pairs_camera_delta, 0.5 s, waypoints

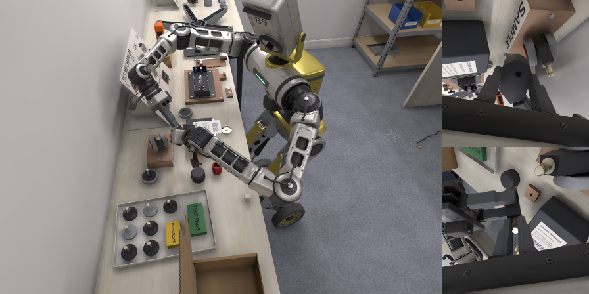R -171 -86 1030, 54 80 27, -47 2 88, 9. L -153 -37 1034, -44 -6 89, -89 -8 -45, 41. Base. Camera 893, -3 -65 -76

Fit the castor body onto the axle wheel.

R: position x=+0 y=+0 z=+0 rotation rx=+0.0 ry=+0.0 rz=+0.0 grip=+67 | L: position x=+0 y=+1 z=+0 rotation rx=-0.3 ry=+0.0 rz=+0.1 grip=-10 | base forward=-1 left=+0 turn_left=+0.0
